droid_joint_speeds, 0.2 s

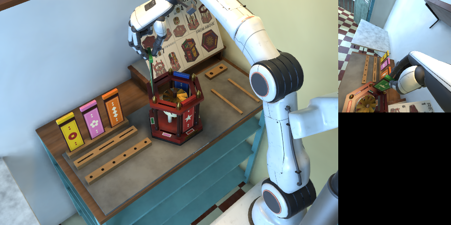R joints 10 19 63 3 102 -101, 656 27 407, 0 1 -100, 51 86 0, 6, tips 21 52 176, 33 80 178, 8 80 177, -14 57 84, -28 53 77. Torso joints 483. Base. Camera -92 539 1129, 52 -41 -75, -64 -77 -2

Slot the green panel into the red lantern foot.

[0.00, -0.07, 0.40, 0.18, -0.36, -0.03, 1.00, 0.000, 0.000, 0.000, 0.000, 0.000, 0.000, 0.000, 0.000, 0.000, 0.000, 0.000, 0.000, 0.000, 0.000, 0.000, 0.000, 0.000, 0.000, 0.00]
